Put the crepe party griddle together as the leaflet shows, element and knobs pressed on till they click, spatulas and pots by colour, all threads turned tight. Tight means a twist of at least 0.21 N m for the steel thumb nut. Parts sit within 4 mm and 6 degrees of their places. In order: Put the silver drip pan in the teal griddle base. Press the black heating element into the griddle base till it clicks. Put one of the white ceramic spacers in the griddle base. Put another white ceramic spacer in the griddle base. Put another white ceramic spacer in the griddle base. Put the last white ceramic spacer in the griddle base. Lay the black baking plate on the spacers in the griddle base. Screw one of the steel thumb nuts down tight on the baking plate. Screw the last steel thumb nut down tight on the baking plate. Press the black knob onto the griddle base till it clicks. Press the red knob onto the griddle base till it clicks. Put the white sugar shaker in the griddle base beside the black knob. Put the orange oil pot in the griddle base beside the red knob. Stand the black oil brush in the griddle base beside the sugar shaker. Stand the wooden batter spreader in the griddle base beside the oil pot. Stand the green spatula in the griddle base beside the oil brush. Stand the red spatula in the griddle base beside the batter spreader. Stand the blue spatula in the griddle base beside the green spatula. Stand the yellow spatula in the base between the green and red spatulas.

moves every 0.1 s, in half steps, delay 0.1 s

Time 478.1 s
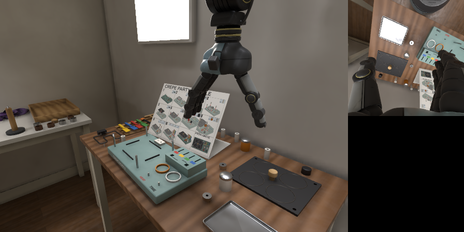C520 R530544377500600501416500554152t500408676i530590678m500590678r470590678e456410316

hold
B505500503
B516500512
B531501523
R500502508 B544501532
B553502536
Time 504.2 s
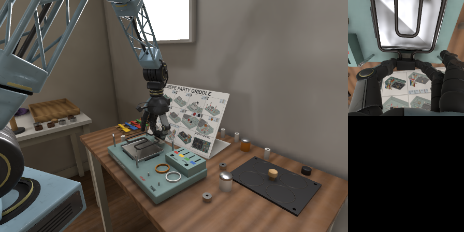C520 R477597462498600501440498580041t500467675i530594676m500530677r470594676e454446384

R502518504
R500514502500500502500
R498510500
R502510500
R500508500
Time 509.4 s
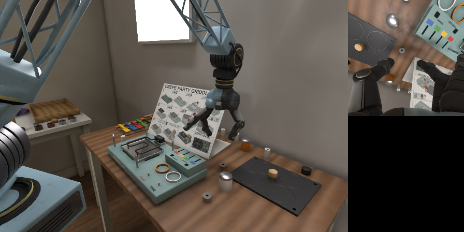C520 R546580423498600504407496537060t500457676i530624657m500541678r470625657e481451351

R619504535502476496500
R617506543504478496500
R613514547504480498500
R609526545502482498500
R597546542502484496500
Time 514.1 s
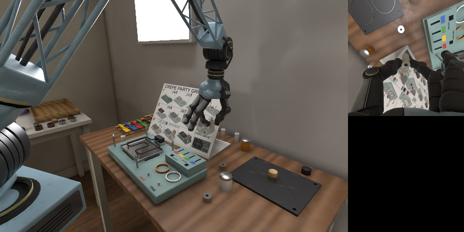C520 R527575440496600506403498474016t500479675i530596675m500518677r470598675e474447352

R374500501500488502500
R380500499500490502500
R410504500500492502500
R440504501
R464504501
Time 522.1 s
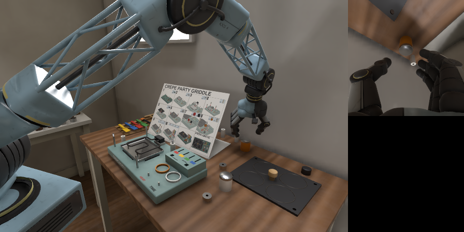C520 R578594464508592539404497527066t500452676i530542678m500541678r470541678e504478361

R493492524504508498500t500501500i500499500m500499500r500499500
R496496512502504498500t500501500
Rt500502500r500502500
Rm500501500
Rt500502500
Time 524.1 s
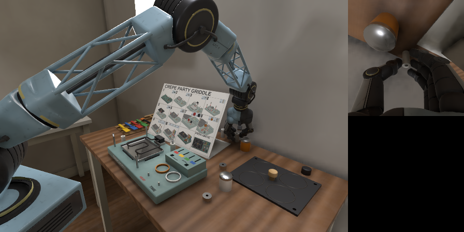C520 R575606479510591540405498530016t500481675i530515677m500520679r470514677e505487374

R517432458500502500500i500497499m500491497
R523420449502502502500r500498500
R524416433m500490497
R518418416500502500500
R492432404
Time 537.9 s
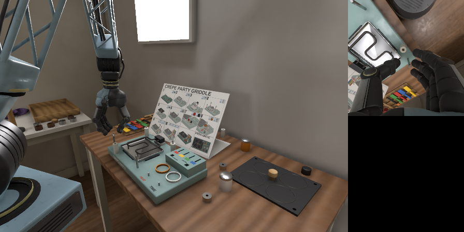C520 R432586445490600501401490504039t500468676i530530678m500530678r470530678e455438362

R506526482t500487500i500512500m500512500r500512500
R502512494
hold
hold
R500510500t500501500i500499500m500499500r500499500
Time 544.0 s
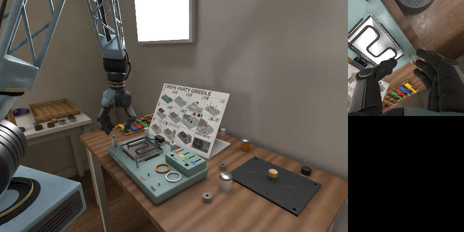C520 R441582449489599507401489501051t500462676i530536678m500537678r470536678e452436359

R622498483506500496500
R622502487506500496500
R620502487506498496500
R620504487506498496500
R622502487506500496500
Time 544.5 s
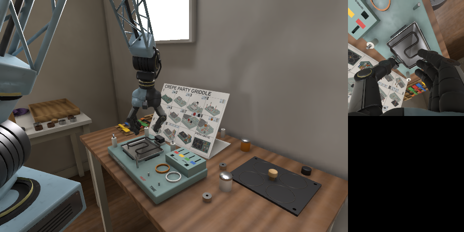C520 R474582446491599513400491499054t500460676i530538678m500538678r470537678e463440349

R620500487506500496500
R620500485508498496500
R620500483508498496500
R619498479508500498500
R619500477508500498500
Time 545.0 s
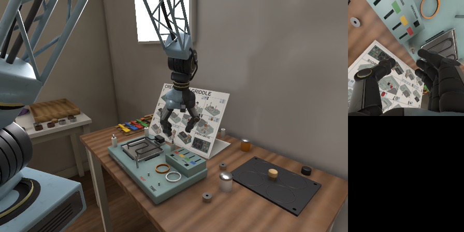C520 R507582441493598519400493497054t500460676i530538678m500538678r470538678e477448340

R619502473508498496500
R619502473508498496500
R617504477508500498500
R618506481508500498500
R620510493506500498500e562562479
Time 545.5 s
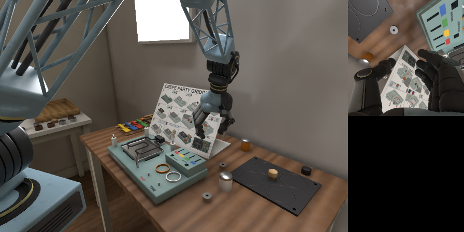C520 R540583435494596526400495495054t500460676i530538678m500538678r470538678e492460330

R620514509506500498500e566572494
R613518529508500498500e564574515
R607520549508500498500
R596522566508500498500
R584526582508500498500
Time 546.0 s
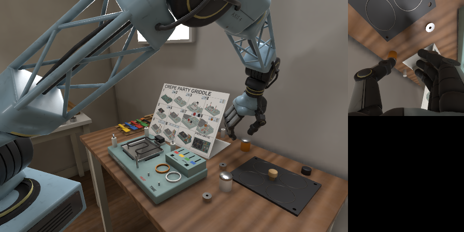C520 R572588446493594533400494494054t500460676i530538678m500538678r470538678e509481335

R554530593508500498500
R520530598510500498500
R490524578510500498500
R475516547508500498500
R471506525
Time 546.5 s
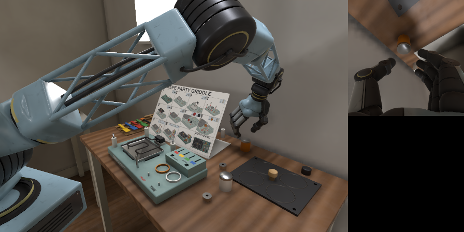C520 R575595464492592540400494493054t500460676i530538678m500538678r470538678e516494348

R480502518
R488502510502500498500
hold
hold
hold
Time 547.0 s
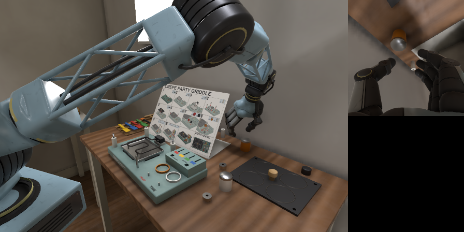C520 R573595466493591540400496493054t500460676i530538678m500538678r470538678e515493348

hold
hold
R500506520498510506500
R499512540496522512500
R495516548494530514500
R493512542496534514500
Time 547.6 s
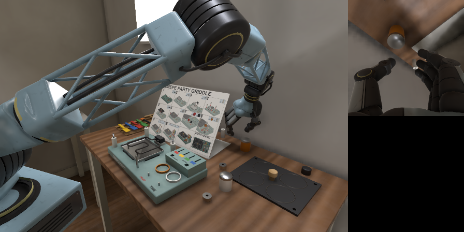C520 R572597474492592539401487511054t500460676i530538678m500538678r470538678e515495356

R493512538498534512500
R491514538500532512500
R485514540500530514500
R483514538500526514500
R479516538500522514500
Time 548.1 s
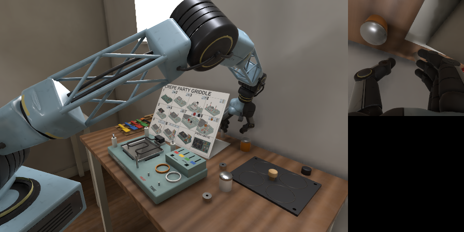C520 R569601483491591540410476536054t500460676i530538678m500538678r470538678e513497366

R477518535498518514500
R475514533496510512500
R473510531494504508500
R475506525492500502500
R480502520490498498500
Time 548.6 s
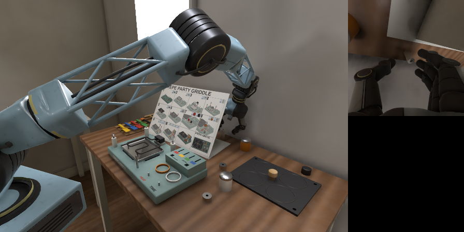C520 R562604492486592537416470545054t500460676i530538678m500538678r470538678e512501376

R486500516
R492500510496498498500
hold
hold
hold
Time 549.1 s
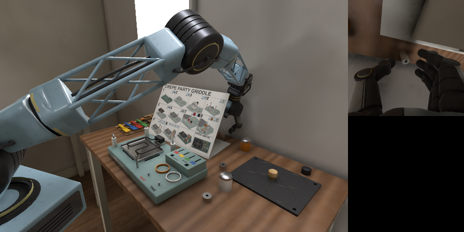C520 R560605494487594533415473545054t500460676i530538678m500538678r470538678e510501380

R498508502492502492500t500501500i500498500m500498500r500499500
R496514506482502484500t500505500i500495500m500494500r500495500
R492516512480502482500t500508500i500491500m500491500r500492500
R496514510480502482500t500511500i500489500m500489500r500489500
R498512504484502484500t500512500i500488500m500488500r500489500
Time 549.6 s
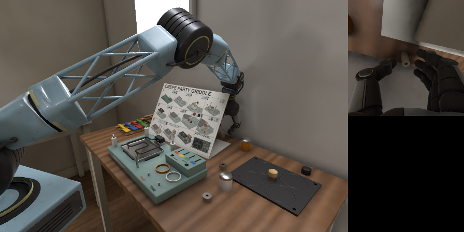C520 R560608495499598521413489549040t500467676i530530678m500530678r470531678e503498390

R496506504490502488500t500512500i500488500m500488500r500488500
Rt500512500i500489500m500489500r500488500
Rt500505500i500495500m500494500r500495500
R500498500t500505500i500496500m500499500r500495500
R500496500502500502500t500502499i500500499m500497499r500501500
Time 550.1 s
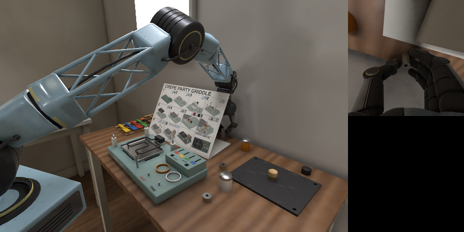C520 R560609495505599517413496550018t500478676i530518678m500519679r470518678e500496393

R502490494508496510500t500505498i500498499m500495498r500499499
R508486486516494518500t500508496i500497498m500492497r500497498
R510486480521496523500
R510488480523498523500t500508497i500497499m500491497r500497499
R513488478526500521500
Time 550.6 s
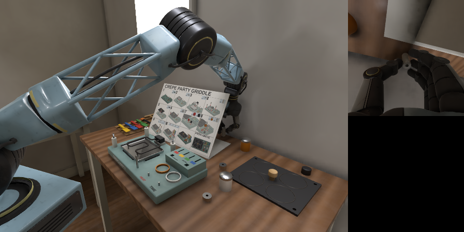C520 R561606492488594532414474545016t500481675i530514676m500520679r470515676e509500381

R519486474528502515500t500506498
R525486467526506505500
R529486463522508497500
R529484463514502488500
R525482463504494484500
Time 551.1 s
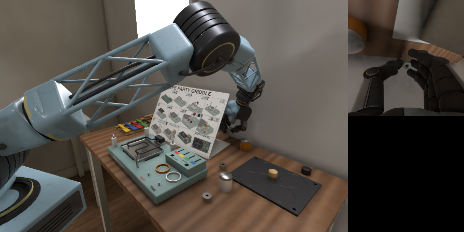C520 R568602484490587549416466542016t500481675i530513676m500520679r470514676e515498362

R519478464498484482500
R515476466494478484500
R517472464492476484500e496486480
R515468464492474484500
R515460458494476484500
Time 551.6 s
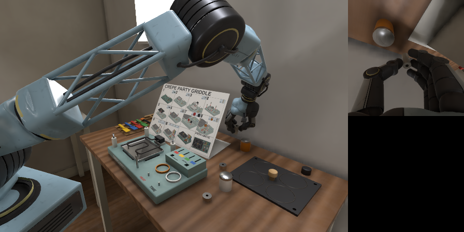C520 R573595474495590544405482525016t500481675i530513676m500520679r470514676e514493355

R519456448494480486500
R516460426492478490500
R504468406490476496500
R480474400492476498500
R454480403492476498500
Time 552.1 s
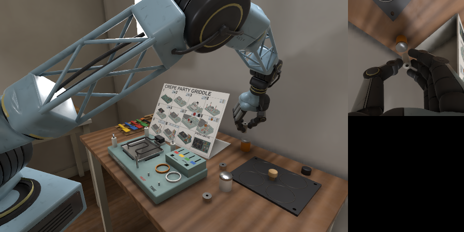C520 R574586453494593537400492505016t500481675i530513676m500520679r470514676e511484341

R430484412492476500500
R414488420492478502500
R400488430492480502500
R389490439490480502500m500489496
R383490453490480502500
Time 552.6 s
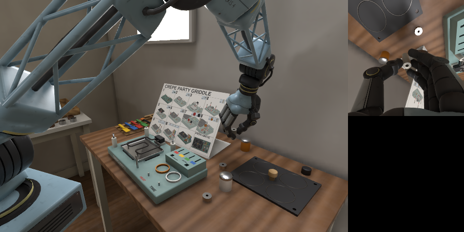C520 R547582431489595528402493484016t500481675i530513676m500520679r470514676e499468325

R381492459492480502500
R379490465492480500500
R377490469492480500500
R375492475494480502500e452458485
R375494477494480504500
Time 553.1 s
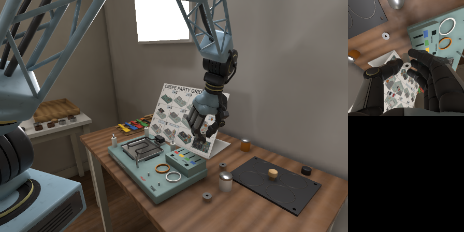C520 R514580422486597519406493466016t500481675i530513676m500520679r470514676e483453320

R376494479494480502500
R374494483494480502500
R372496483494480502500
R374498483496482502500
R376498483496484502500
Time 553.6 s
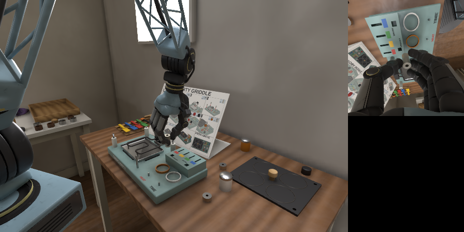C520 R484579417484598513413492452016t500481675i530513676m500520679r470514676e468442320

R382498483496484502500
R410500488496488502500
R440500493498492502500
R462500497
R476500497500496502500
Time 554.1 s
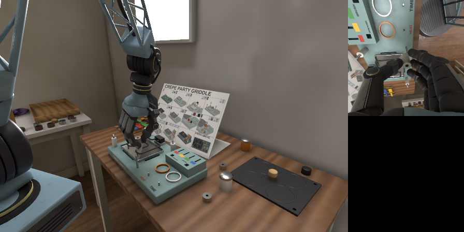C520 R462579414483598508418490444016t500481675i530513676m500520679r470514676e458436321

Rt500505499
R498500500
hold
hold
R500512502
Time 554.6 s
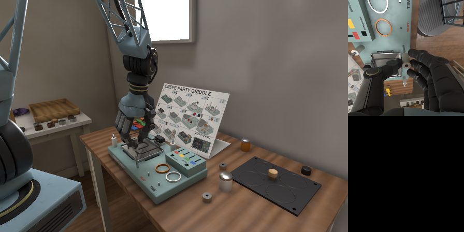C520 R461580414482598508418490443016t500480675i530513676m500519678r470514676e458437321

R500524504
R500526504
R498522500
R498516498
R500514500
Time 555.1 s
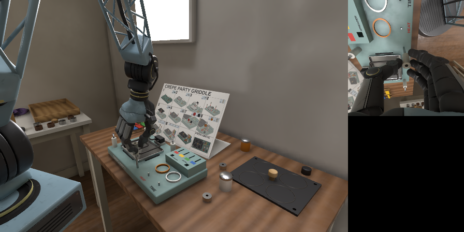C520 R461585414482598508419490443016t500480675i530513676m500519678r470514676e463439325

R500514500
R500516500
R500528500
R500542500
R500544500
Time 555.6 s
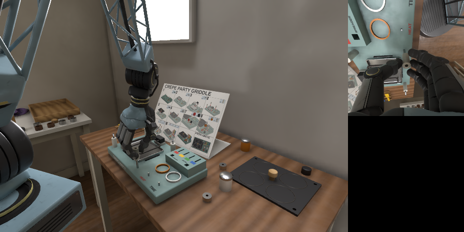C520 R461592414482598508419490443016t500480675i530513676m500519678r470514676e468441329

R500538500
R498528500
R500520500
hold
hold
